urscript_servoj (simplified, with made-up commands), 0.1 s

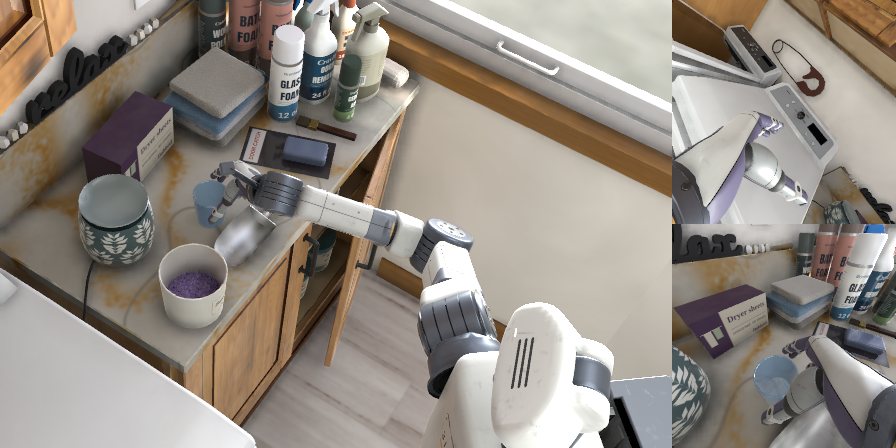R joints -28 51 44 105 22 -73 99, 386 -713 68, 56 -10 -82, -18 -98 0, 94, tips 15 -8 124, 24 102 125, 7 102 125, -10 40 66, -22 40 59. L joints 46 16 -31 140 21 -87 115, 483 -7 353, 35 -91 -20, -93 -37 5, 96, tips 15 12 123, 21 -106 124, 4 -106 125, -13 -107 122, -28 -104 102. Torso joints 661. Base. Camera 479 359 1387, -19 -59 -79, -98 16 12
right: servoj([-0.4970, 0.8878, 0.7747, 1.8254, 0.3823, -1.2689, 1.7247])
right: rq_move(4)
right: set_thumb([0.015, -0.008, 0.124])
right: set_index([0.024, 0.102, 0.125])
right: set_middle([0.007, 0.102, 0.125])
right: set_ring([-0.010, 0.040, 0.066])
right: set_little([-0.022, 0.040, 0.059])
left: servoj([0.8003, 0.2769, -0.5377, 2.4367, 0.3674, -1.5200, 2.0012])
left: rq_move(0)
left: set_thumb([0.015, 0.012, 0.123])
left: set_index([0.021, -0.106, 0.124])
left: set_middle([0.004, -0.106, 0.125])
left: set_ring([-0.013, -0.107, 0.122])
left: set_little([-0.028, -0.104, 0.102])
set_torso([0.661])
set_base([0.000, 0.000, 0.0000])

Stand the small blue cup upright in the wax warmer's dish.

right: servoj([-0.4917, 0.8976, 0.7398, 1.8018, 0.3715, -1.2434, 1.7497])
right: set_thumb([0.015, -0.007, 0.124])
right: set_index([0.024, 0.101, 0.125])
right: set_ring([-0.010, 0.040, 0.065])
right: set_little([-0.021, 0.039, 0.059])
left: servoj([0.7973, 0.2781, -0.5382, 2.4378, 0.3662, -1.5177, 2.0010])
set_base([0.000, 0.000, -0.0004])
